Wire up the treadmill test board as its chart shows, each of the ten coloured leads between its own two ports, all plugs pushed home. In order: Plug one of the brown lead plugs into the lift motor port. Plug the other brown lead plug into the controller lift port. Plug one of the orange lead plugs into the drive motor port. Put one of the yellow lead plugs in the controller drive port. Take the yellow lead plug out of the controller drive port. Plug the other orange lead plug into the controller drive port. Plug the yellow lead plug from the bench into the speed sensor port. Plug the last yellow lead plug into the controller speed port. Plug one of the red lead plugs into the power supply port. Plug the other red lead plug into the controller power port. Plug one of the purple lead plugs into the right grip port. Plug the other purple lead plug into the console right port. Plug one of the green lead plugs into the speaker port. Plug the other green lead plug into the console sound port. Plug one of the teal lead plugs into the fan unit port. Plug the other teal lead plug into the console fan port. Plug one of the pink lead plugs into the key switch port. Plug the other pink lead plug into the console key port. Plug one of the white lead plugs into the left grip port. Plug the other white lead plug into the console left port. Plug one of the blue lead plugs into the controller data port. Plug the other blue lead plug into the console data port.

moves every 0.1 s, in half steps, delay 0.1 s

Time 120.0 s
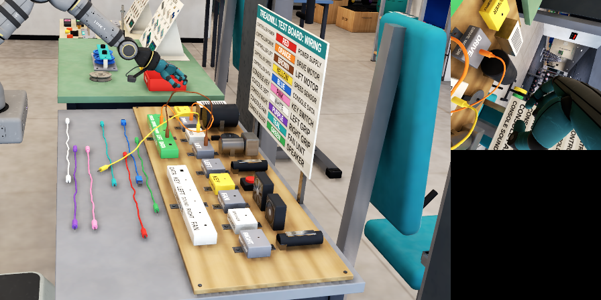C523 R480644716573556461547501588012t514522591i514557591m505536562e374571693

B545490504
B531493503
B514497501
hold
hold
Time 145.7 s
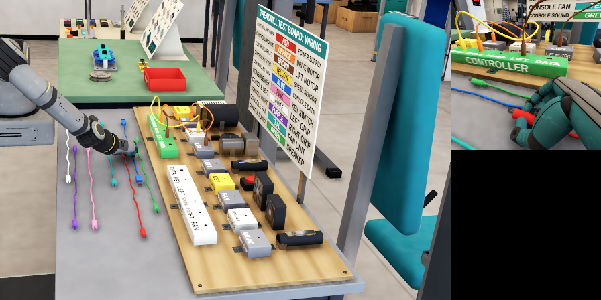C523 R436689675485571569598500522002t515527591i515546592m505537557e372602607

R500460500t501512494i502488492m500500498
R500476500m500500498
Ri502488492m500500498
hold
hold
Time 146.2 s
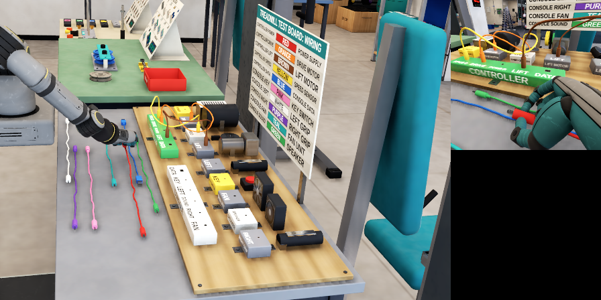C523 R436682675485571569598500521003t514526591i517546593m506538554e370595608

hold
R501488513498498499500
R500472526495498497500
R503444552493494493500
R506422573488492490500
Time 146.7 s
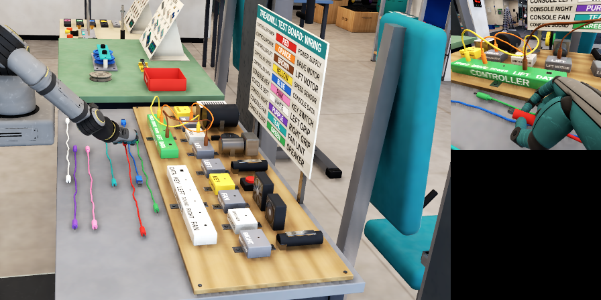C523 R436680677485571568597500522003t514526591i516546593m506537553e370594609

R520404593484490485500
R531398605480488483500t502514493i503486491
R546400614479486480500t502517491i503484489
R556408621479486480500t503519490i504483487
R557424631479488480500t503521488i504481485
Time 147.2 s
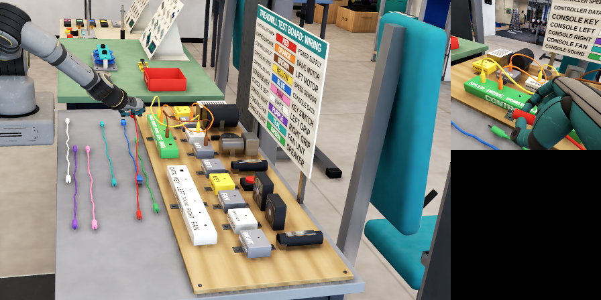C523 R440662695488581558595493530002t514526591i516546593m506537553e374581617

R551440641479490480500t503522486i505479483
R541460653481492481500t503523485i505479482
R532474660483492482500e582482610
R515482661483492482500e572490614
R496486656483492482500e557492616
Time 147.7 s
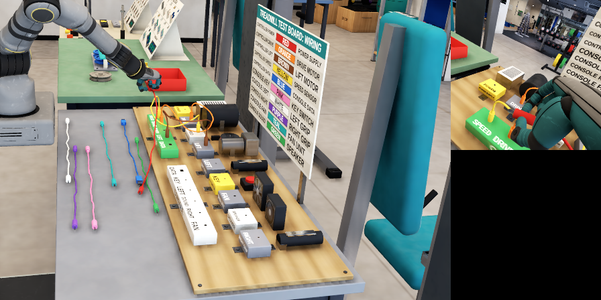C523 R450651721494589546591486538002t515527591i516546593m506537553e390571638

R466488649480492483500e536490612
R439488639480494483500
R410488628478494482500
R392488619479494480500t503521487i505480484e497486599
R376486607479492480500t503517491i504483488m500501499e489488597
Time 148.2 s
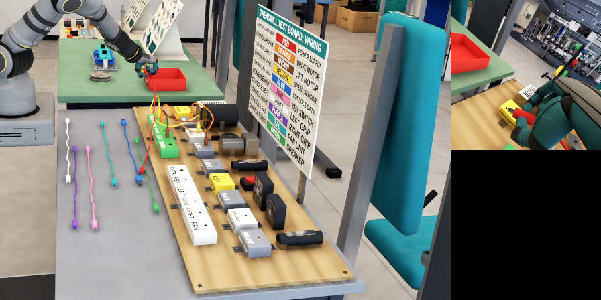C523 R445648752503594534587481545002t515527591i516546593m506537553e397568662

R366486593477492481500t502513493i503487491e482490593
R355486577473492479500t502512494i503487492e471490591
R348484565472492477500t502515492i504485490e466496592
R350482562467490474500t502517490i504483488e466506599
R361482564463490472500t502520488i504482486
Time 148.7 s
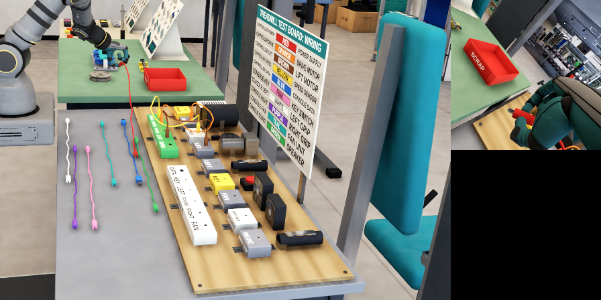C523 R415646773518597516580476554003t515526591i516545592m506538552e393566682

R398486561457488471500t503521487i505480484
R444488555452486467500t502518490i504483488
R514494535449484468500t501513493i503487491
R572498512449484468500t501512494i503489493
R618504485454484471500
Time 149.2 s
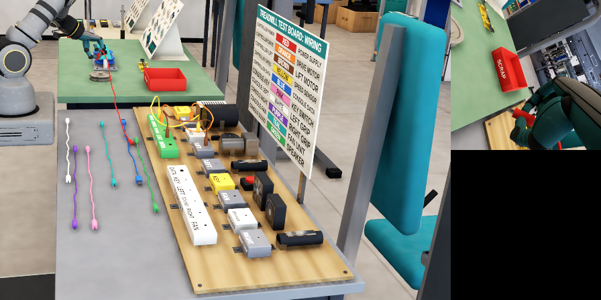C523 R397643784539592490570478568003t515526591i516545592m506538552e387571702

R643508465459484474500t501514493i503487491
R654510450463484477500t502517491i504485489
R656510444464484478500t502519489i504483487m500499501e535506467
R654510443467484477500t502521488i504481486e535508467
R654510443469484478500t503523486i505480483e535512470
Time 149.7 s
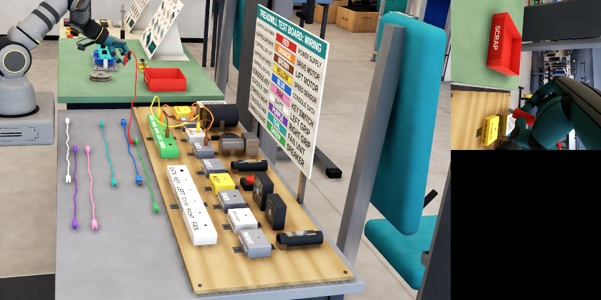C523 R425644778557576469558489581003t515526591i516545592m506538552e391573700

R655510441472486480500t503523485i505479482e534514472
R655512441475488484500
R655512441481490488500
R651518444488492493500
R635536450494494494500
